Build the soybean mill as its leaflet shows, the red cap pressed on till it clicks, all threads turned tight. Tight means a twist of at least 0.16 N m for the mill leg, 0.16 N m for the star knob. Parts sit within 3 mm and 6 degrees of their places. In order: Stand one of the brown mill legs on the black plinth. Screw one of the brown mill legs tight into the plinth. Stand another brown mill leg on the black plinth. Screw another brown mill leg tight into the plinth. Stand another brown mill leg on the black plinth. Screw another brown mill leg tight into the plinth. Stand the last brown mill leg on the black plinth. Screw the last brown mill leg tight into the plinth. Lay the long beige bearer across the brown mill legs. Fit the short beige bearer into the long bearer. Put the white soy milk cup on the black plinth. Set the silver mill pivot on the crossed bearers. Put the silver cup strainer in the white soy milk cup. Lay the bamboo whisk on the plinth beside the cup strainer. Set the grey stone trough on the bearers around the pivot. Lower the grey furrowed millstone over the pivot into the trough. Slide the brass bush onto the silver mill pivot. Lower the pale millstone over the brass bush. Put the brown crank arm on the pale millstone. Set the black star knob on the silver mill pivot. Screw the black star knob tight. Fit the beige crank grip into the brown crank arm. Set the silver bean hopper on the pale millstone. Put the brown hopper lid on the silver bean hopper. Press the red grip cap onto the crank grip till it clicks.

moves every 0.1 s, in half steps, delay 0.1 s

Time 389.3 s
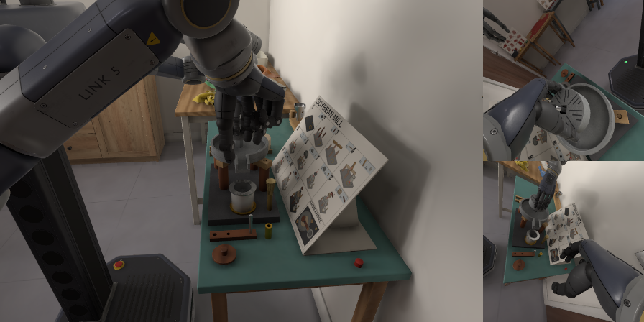C531 R500551347500600500549500587053t515512624i523581626m506581625r490540566l479539560e429540298 L497586448505600502520498598094t515508624i521400625m504399625r487404622l472395602e454564522

hold
hold
hold
L496500500
L497506499499500498500
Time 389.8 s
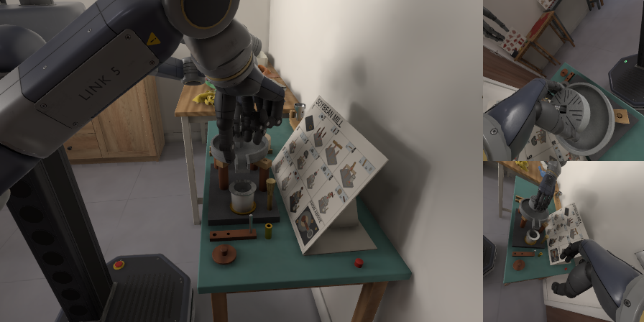C531 R500551347500600500549500587053t515512624i523581626m506581625r490540566l479539560e429540298 L497587448505600502520498598094t515508624i521400625m504399625r487404622l472395602e453565522

L497506499
L498504501t497456501r502505500
L496502502
L496502502
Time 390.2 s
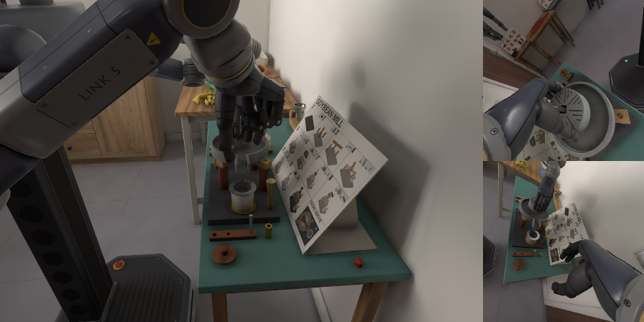C531 R500551347500600500549500587053t515512624i523581626m506581625r490540566l479539560e429540298 L497589448505600501520498598094t515508624i521400625m504399625r487404622l472395602e453566522

hold
L498496501
hold
hold
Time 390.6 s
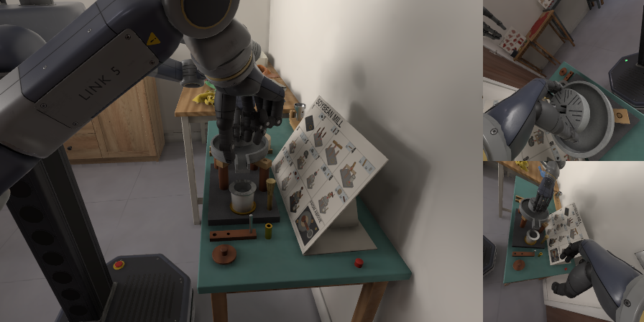C531 R500551347500600500549500587053t515512624i523581626m506581625r490540566l479539560e429540298 L497591448505600501520498598094t513508624i521400625m504399625r488404622l472395602e452567522

L498502501499498498500t500456501
L496510502
L496516502
L496518502
